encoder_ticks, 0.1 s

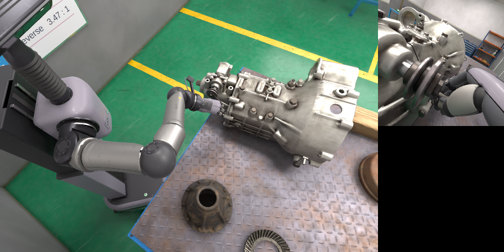R joints 112 29 60 115 -140 -79 141, 559 -30 185, 47 19 -86, 76 -58 29, 0, tips 12 40 102, 18 43 105, 3 36 103, -10 38 103. Torso joints 726. Camera 385 -454 908, 4 46 -89, 98 -21 -6
3322,2379,2731,3354,455,1150,3652,0,12,40,102,18,43,105,3,36,103,-10,38,103,726

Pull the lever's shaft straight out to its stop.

3336,2413,2723,3395,449,1143,3655,0,18,72,79,16,21,92,5,29,98,-10,39,103,726
